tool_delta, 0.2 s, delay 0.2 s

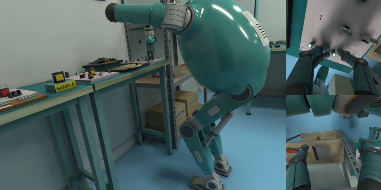R 369 -86 1343, 0 100 1, -62 1 -79, 126, tips 0 -75 146, 12 74 147, -12 74 147. L 50 116 1244, 0 100 1, 26 -1 97, 17, tips 0 18 146, 12 -16 147, -12 -16 146. Base. Camera 949, -4 29 96, 99 12 0

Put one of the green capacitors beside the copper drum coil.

R500500500 L500500502500500500492t500495500i500499500m500507499 B500500500
